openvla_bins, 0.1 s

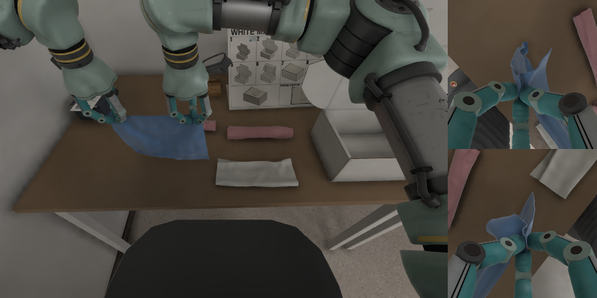R -75 -79 477, 0 55 84, -2 84 -55, 5, tips 0 -6 145, 10 8 147, -11 7 147. L -266 -81 480, 0 55 84, 2 -84 55, 4, tips 0 5 145, 10 -8 147, -10 -8 147. Base. Head 0 50. Camera 534, 0 -64 -77

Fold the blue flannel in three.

128 125 126 129 127 127 0 128 128 128 128 128 128 128 128 128 128 125 125 129 127 127 0 128 128 128 128 128 128 128 128 128 128 128 128 128 128
